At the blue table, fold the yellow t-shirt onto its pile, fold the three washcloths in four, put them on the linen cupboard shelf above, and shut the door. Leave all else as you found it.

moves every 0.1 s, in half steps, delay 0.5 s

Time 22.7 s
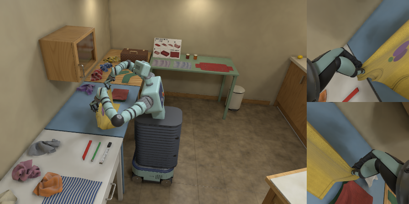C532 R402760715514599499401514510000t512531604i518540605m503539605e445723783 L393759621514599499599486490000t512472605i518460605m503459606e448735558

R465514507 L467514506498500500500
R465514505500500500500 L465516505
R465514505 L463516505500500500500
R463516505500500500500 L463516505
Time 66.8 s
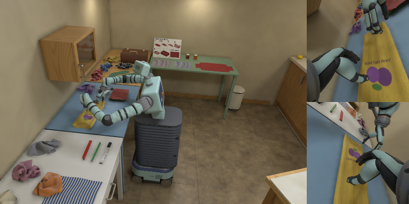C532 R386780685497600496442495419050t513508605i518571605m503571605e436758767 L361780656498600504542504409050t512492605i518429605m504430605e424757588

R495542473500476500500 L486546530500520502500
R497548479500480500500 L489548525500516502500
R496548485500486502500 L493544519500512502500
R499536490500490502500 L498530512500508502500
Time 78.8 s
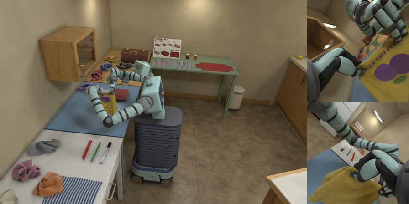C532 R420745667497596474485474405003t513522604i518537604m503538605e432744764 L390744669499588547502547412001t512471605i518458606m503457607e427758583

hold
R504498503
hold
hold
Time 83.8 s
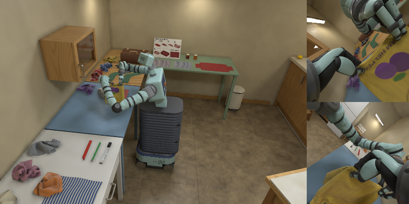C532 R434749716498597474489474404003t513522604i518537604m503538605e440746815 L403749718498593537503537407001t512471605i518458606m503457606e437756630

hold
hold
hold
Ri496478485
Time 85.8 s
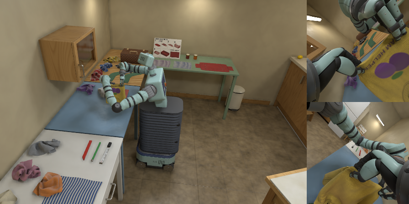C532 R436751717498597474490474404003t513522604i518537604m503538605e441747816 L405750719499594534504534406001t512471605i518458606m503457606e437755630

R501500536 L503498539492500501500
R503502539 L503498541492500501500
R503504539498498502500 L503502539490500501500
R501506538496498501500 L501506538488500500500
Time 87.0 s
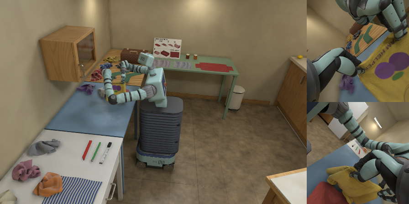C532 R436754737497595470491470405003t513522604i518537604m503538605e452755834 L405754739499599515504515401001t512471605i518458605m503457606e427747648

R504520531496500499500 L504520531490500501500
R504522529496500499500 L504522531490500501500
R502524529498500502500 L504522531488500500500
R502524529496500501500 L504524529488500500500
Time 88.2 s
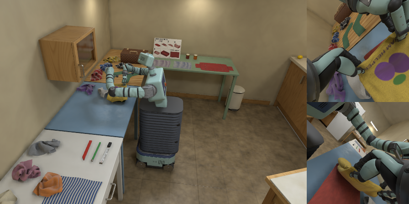C532 R437771758496592462491462408003t513522604i518537604m503538605e477771849 L405771760501599489505489401001t512471605i518458605m503458606e423743674

R505526525496500501500 L505526527490498501500
R505526525 L505524527492498501500
R505524523498500500500 L505524523492496501500
R505522521498500500500 L505522521492496499500
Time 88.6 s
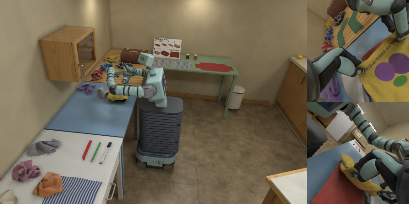C532 R437777765495591459492459409003t513522604i518537604m503538605e486777850 L406777767501598480505480402001t512471605i518458605m503458606e424743684

R504518517498500502500 L504518517492498499500
R504516513 L504516513492498501500
R505512511498500500500 L505512511494498501500
R503508508 L505508509494500501500
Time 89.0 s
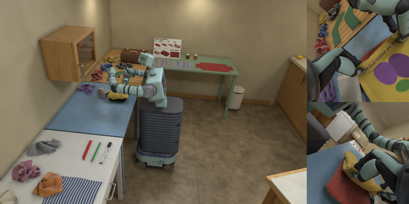C532 R438784771495590456492456411003t513522604i518537604m503538605e494781851 L407784773502596472506472404001t512471605i518458605m503458606e426744693

R503506504 L503504504496500499500
L504502503
R502500500
hold
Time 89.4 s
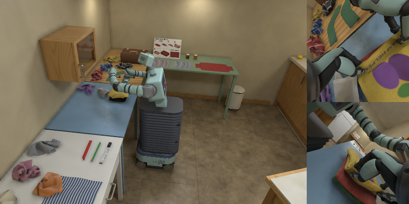C532 R439788775495589454492454412003t513522604i518537604m503538605e499783851 L407789777503594466509465407001t512472605i518458605m503458606e429744701

hold
hold
hold
hold
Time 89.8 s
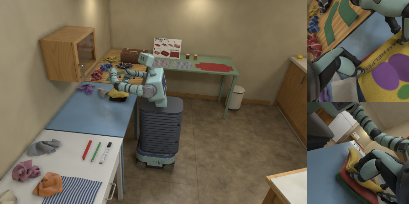C532 R439790776495588453492453412003t513522604i518537604m503538605e501784851 L408790779503593463509463408001t512472605i518459605m503458606e430745704

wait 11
R502498500t504538483i496479486m502488492 L502498500t506460478i496525485m502515491
R502498502t503529489i498489493m501496496 L502496502t504471487i498515492m501507495
R501496504t500510498i500510501m500513501 L502494502t501494497i500495499m500491499
R503494504t499493500i501523501m500520500 L503494504t500512500i500481501m501482500
R503494504t499489501i500520501m500522500 L503494504t501516499i500479499m501480499
R501492504t499487501i499521499m500517499 L503494504t501517500i499481499
R501492504t500495501i499509500m500507500 L502494502t500507499i499492499m500494499
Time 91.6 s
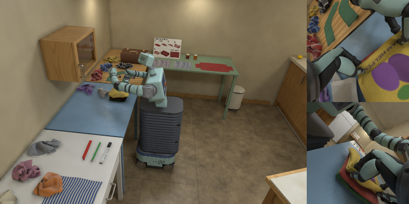C532 R439790777495588453492453412003t513522604i518537604m503538605e501784851 L408790779503593463509463408001t512472605i518459605m503458606e430745705

R502494502t500499500i500503500 L502494500t500501500i500499500m500499500
R502496500 L502496500
hold
Ri500499500
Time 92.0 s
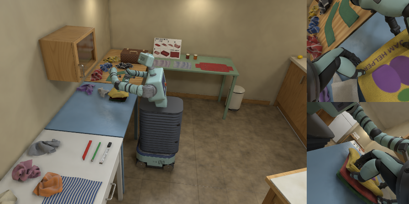C532 R439790778495588454492453412024t513520604i518556605m503557606e501783852 L408790780504593463509463408024t512479605i518443606m503442606e431744706

hold
hold
hold
R501496496 L503496494
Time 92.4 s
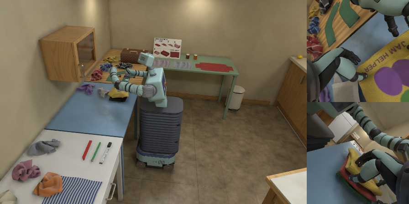C532 R439789779495588454492453412037t512515605i518565605m503564606e502782852 L408790781504593463509463408037t513486604i518436605m504436605e432744707

R501496494
L503496494
hold
hold
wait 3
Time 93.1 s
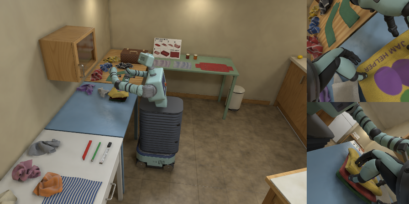C532 R439789779495588454492453412037t512515605i518564605m503564606e501782852 L408790781503593463509463408036t513485604i518436605m504436605e431744707

R502492502t500496500i500504500m500504500 L502492500t500504500i500496500m500496500
R503486504502502500500t500491500i500509500m500509500 L503486506502498500500t500510500i500490500m500490500
R505478511508504499500t500489500i500511500m500511500 L504478513506498501500t500511500i500489500m500489500
R504470517510506497500 L506470517510496501500
R503462521512510498500 L504464515514494502500
R503460523512514498500 L503462508514492502500
R499460522510518497500 L501458496514486504500
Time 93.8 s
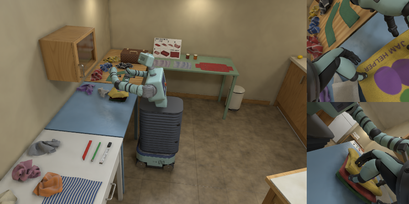C532 R439788779495588454492453412038t512514605i518564605m503565606e501782852 L408789781503593463509463408038t513486604i518435605m504435605e431744707

R495460524508524497500 L500456484514482504500
R491462523508526497500e510466513 L500458472514478504500
R487464520508526497500 L499462462512478504500
R483470520508526497500 L498468455512478504500
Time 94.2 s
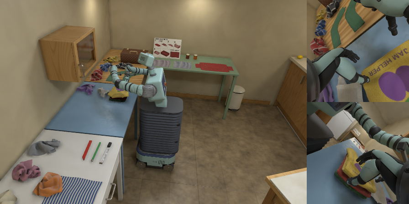C532 R439783783494592460487460409059t512504605i518575605m503575606e502775856 L408784785504595469512469406058t513496604i518425605m504425605e432741707

R482474518508526497500 L496472451512478504500
R482480518508526497500 L496480451512478504500
R482486518506526497500 L496486451510478503500
R480490517504528499500 L496490451509478505500
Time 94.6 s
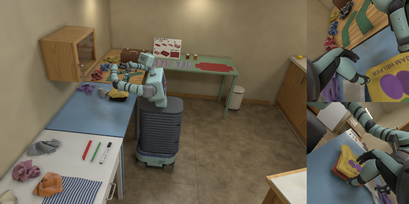C532 R438775789490594468470467410060t512503605i518575605m503575606e504765860 L408775783504598480525479405059t513497604i518425605m504425605e428738699

R478492517504528499500 L494492453507478505500
R478494515502528498500 L492494451505478505500
R478496515502528498500 L493496449505476507500
R476496517502528498500 L491496446505476507500
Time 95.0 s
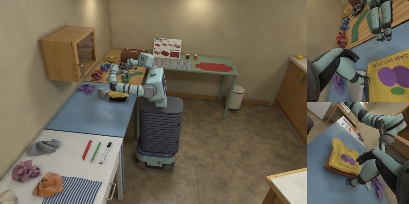C532 R433770794487596477452474416060t512503605i518575605m503576606e505756863 L407770773504599490542489410059t513497604i518425605m504425605e424737684

R472494516502526498500 L489494444505478507500
R470494514502526498500 L488496442505478507500
R470496514502528500500 L488496440505476505500
R470496514502528500500e480492497 L486496438505476505500
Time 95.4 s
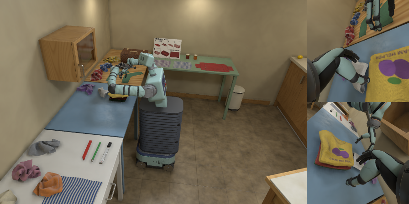C532 R428769798485597482435477428060t512503605i518575605m503576606e506750863 L405768763501600496557497418059t513497604i518425605m504425605e423736672

R468496516502528498500e472500496 L486496438505476507500
R466496514502528498500 L484496435505476507500
R464496511502528498500 L482496435505478507500
R466494512502524498500 L484496437505480507500
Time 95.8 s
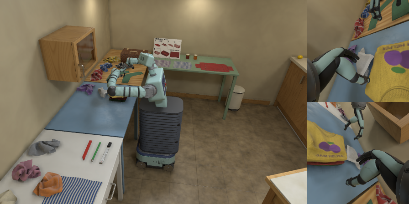C532 R421768802484598487421479442060t512503605i518575605m503576606e505745864 L402768751495600501571504429059t513497604i518425605m504425605e423735660

R468496510502522500500 L485496444505480505500
R475496507502518500500 L488498452503484504500
R481496504500514500500 L491498462501488504500
R488496502500510500500 L495496475502492502500
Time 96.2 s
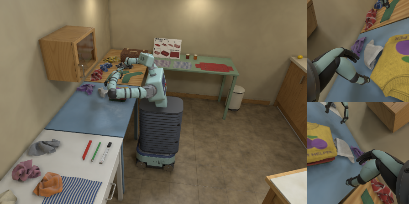C532 R413768806483598491410481460060t512503605i518575605m503576606e500743863 L398768738490599504582510444059t513497604i518425605m504425605e426734648

R494498501 L498498484
R500498502502502500500 L501498492500498500500
R502496500
hold
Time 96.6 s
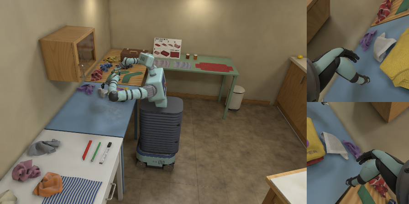C532 R406768808483598495405482476060t512503605i518575605m503576606e493744861 L395768726485599507589516457059t513497604i518425605m504425605e430735638

hold
hold
hold
L502498500
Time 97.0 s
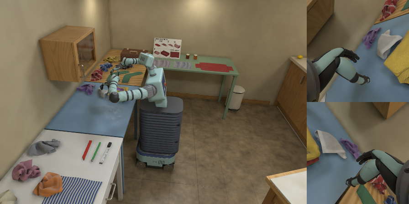C532 R404768809483598496403483481060t512503605i518575605m503576606e491745861 L393768722484599507590517461059t513497604i518425605m504425605e432735635

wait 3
R502498498500498500500t500505500i500494500m500494500 L502496498
R500498498498496502500t500511500i500488500m500489500 L503496494
R498498498496492503500t500511500i500493500m500489500 L503496490
R498500498497488506500t501509499i500494499m500497499 L504494488
R497502496495484509500t500499500i500498500m500498500 L504494484
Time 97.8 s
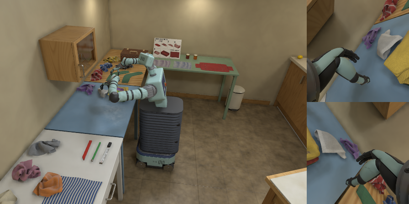C532 R404768809483598497403482481060t512503605i518575605m503576606e491745861 L393768722484599507590517461059t513497604i518425605m504425605e432735636

R497504494493480509500t500501500m500498500 L507494481
R495506491492478511500t501514498i500491499m500493499 L507492479
R493510489492478511500t500502500i500499500m500499500 L507492479
R494512487492478511500 L507494479
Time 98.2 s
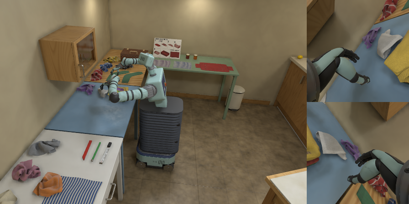C532 R403768809481598494405480476040t512513605i518566605m503565606e491746861 L394768721484599507590517461059t513497604i518425605m504425605e432734635

R492514487492476511500 L507494477
R492516485492476511500 L507494477
R492518481492476513500 L507494479
R492520481492476511500 L505492476
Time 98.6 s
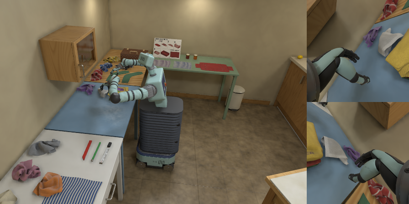C532 R402770807475596486411472463028t513520604i518560605m503561605e493750861 L394767717484598507590517461059t513497604i518425605m504425605e434734631

R493520479492476511500 L507492477
R491520477492476511500 L507494477
R491522477492476511500 L507494479
R491524477492476511500 L507492479
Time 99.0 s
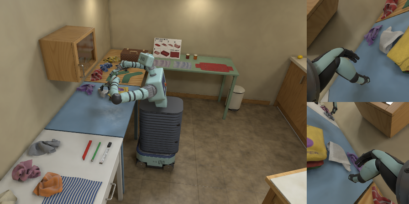C532 R399774804471592475422462450035t513516604i518563605m503563605e493759860 L396766712484598507590517461059t513497604i518425605m504425605e437733627

R491524477492476511500 L507492479
R491524477492476511500 L507494479
R491526477492476511500 L505494476
R489528474490478511500 L507494477
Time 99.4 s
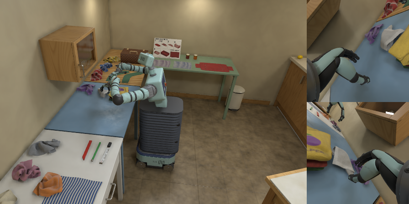C532 R397779799469588464436453439035t513516604i518563605m503563605e490770855 L397765707484598507590517461059t513497604i518425605m504425605e441732623

R490528470489478509500 L507492479
R490530468489478507500 L507492481
R490532468491478505500 L507494481
R492530473491482505500 L504494482
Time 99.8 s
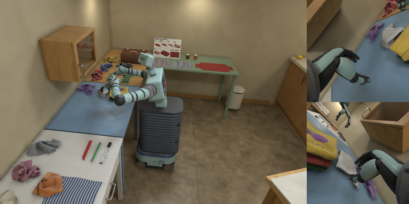C532 R394785794470583453452444432035t513516604i518563605m503563605e486780849 L398764703484598507590517461059t513497604i518425605m504425605e444731619

R495522477494488503500 L504494486
R498514484496492501500 L505496493
R499508490498494502500 L503498496
R499506496
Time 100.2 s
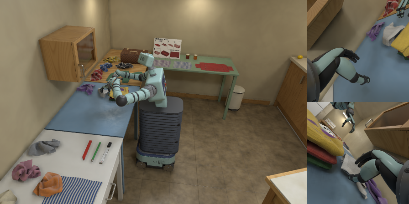C532 R392792787474577441468436430035t513515604i518563605m503563605e480787840 L399763698484598507590517461059t513497604i518425605m504425605e449729615

R498500500
hold
hold
hold
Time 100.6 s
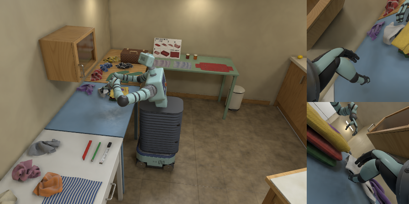C532 R391797783478573436476432431035t513515604i518563605m503563605e475790834 L400763696484598507590517461059t513497604i518425605m504425605e451728613

hold
R498500500
Re499492508
R500498500e500486514 L500498502
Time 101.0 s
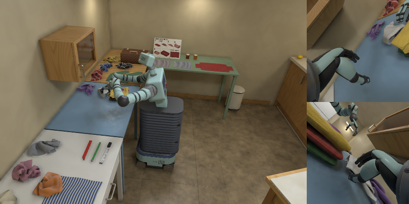C532 R391797783478573436477432431035t513515604i518563605m503563605e474790833 L399763696484599507590517461059t513497604i518425605m504425605e451729613

Re500482516
hold
hold
hold
hold
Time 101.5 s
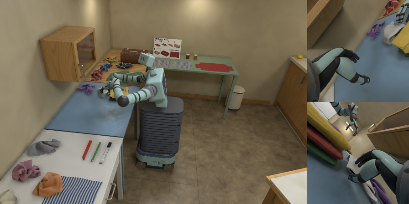C532 R390798782479573435477432431035t513515604i518563605m503563605e474790834 L399763695484599507590517461059t513497604i518425605m504425605e451729613

hold
R502496500e497488508
Re495470524
Re492458527
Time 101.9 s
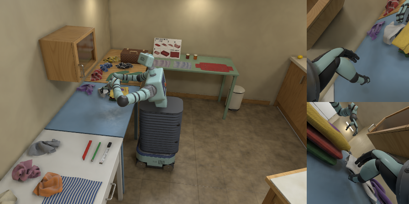C532 R390797782478573435477432431035t513515604i518563605m503563605e474787836 L399763696484598507590517461059t513497604i518425605m504425605e452728613

Re491456525
R502498500e491462519
Re493480509
hold
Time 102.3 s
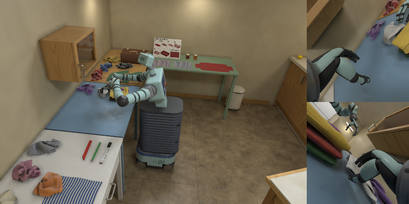C532 R390797783478573435477432431035t513515604i518563605m503563605e475786837 L399763696484599507590517461059t513497604i518425605m504425605e451729613

hold
hold
R503498496
R501502492502502500500
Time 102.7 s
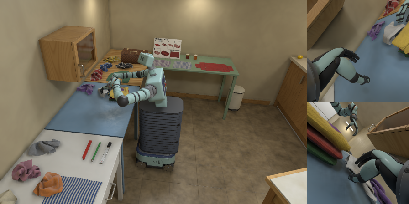C532 R390797783478573435477432431035t513515604i518563605m503563605e474777843 L399763696484599507590517461059t513497604i518425605m504425605e452729613

R500504486504504499500e497514490
R500504484504504499500e498516488
R498502482502504498500e496512487
R498500482502504498500e493510489
R498498482504502501500e493510489
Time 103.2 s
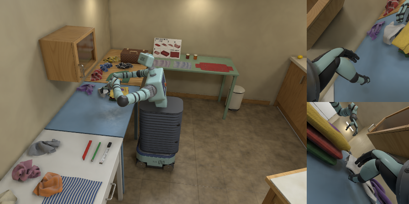C532 R390797782478573435477432431035t513515604i518563605m503563605e474776844 L399763696484599507590517461059t513497604i518425605m504425605e451729613

R496498483504502501500e491508489
R496496487502502500500e491504491
R499496490e493502493
R501496494500502500500e495502493
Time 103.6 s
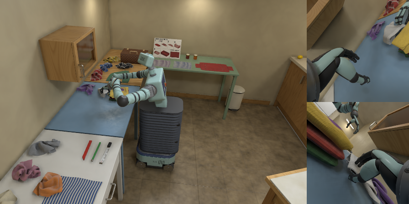C532 R390799779477575438474434430035t513515604i518563605m503563605e473779842 L399763696484599507590517461059t513497604i518425605m504425605e452728613

hold
hold
hold
hold
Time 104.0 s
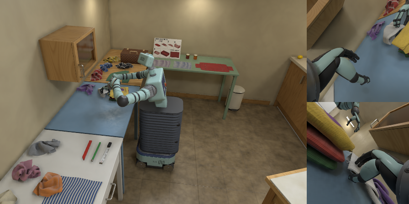C532 R388799776476576440472436429035t513515604i518563605m503563605e472780841 L399763696484599507590517461059t513497604i518425605m504425605e451729613

Rt500502500i500498500m500497500
Rt500505500i500496500m500495500
Ri500496500m500495500
Rt500505500i500496500m500495500
Rt500504500i500496500m500495500
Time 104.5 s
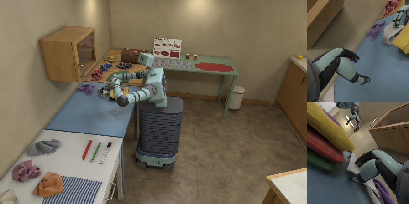C532 R388799775476577440472436429035t513515604i518563605m503563605e472780840 L399763696484599507590517461059t513497604i518425605m504425605e451729613

Rt500504500i500496500m500495500
Rt500504500i500496500m500494500
Rt500504500i500496500m500494500
Rt500505500i500496500m500494500
Rt500505500i500496500m500494500
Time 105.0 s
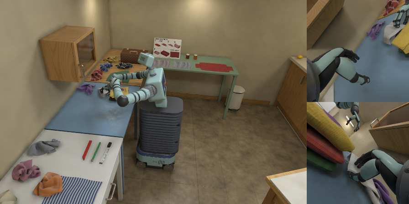C532 R388799775476577440472436429026t513520605i518559605m503558605e472780840 L399763696484599507590517461059t513497604i518425605m504425605e451729613

Rt500505500i500496500m500494500
Rt500505500i500496500m500494499
Rt500505500i500495500m500494499
Rt500506499i500495500m500494499
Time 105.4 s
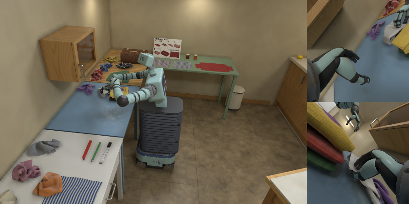C532 R388799775476577440472436429015t513525605i518554605m503551606e472780840 L399763696484599507590517461059t513497604i518425605m504425605e451729613

Rt500507499i500495500m500494499
Rt500505500i500494500
Rt500503499i500494499m501498499
Ri500493498
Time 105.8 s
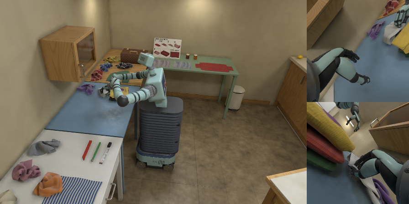C532 R388799775476577440472436429004t513530605i518549605m503544606e472780840 L399763696484599507590517461059t513497604i518425605m504425605e451729613

Rt500514496i499493498m501493497
Rt502529488i498485493m501489494
Rt505540478i497478487m502484491
Rt505542475i497475485m502484490
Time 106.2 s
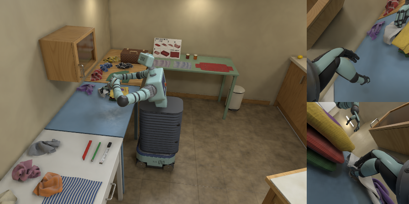C532 R388799775476577440472436429001t513530606i518545606m502542607e472780840 L399763696484599507590517461059t513497604i518425605m504425605e451729613

hold
hold
hold
hold
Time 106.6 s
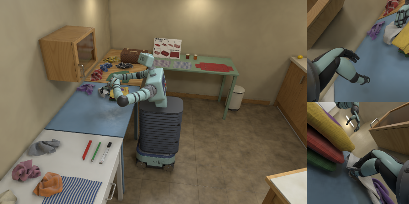C532 R388799775476577440472436429000t513531606i518543606m503542607e472780840 L399763696484599507590517461059t513497604i518425605m504425605e451729613

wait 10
R502492498
R501484496502502498500
R499472494502506498500
R497460490502508498500
R496454487503512496500
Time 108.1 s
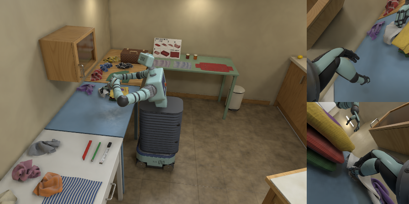C532 R388799775476577440472436429000t514533605i518544606m503540606e472780840 L399763696484599507590517461059t513497604i518425605m504425605e451729613

R494450485503514492500
R494450485500516488500
R494454487496516481500
R492458487495516479500
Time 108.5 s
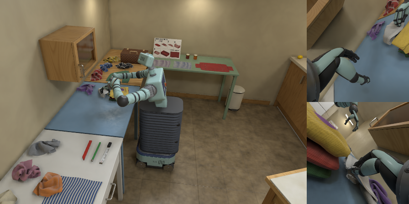C532 R388795774475578442469437429000t514533605i518544606m503540606e472778841 L399763696484599507590517461059t513497604i518425605m504425605e451729613

R492460487495516479500
R493462489495518479500e481444506
R493466489495518479500
R493468489495516479500
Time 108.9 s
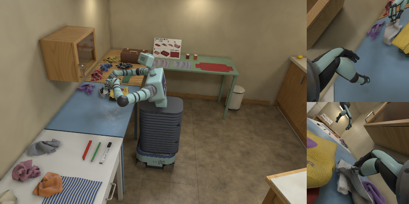C532 R386785771475580445457440433000t514533605i518544606m503540606e470770845 L399763696484599507590517461059t513497604i518425605m504425605e451729613

R495470489497516477500
R495470489497518477500
R495470489495518479500
R496470487495516479500
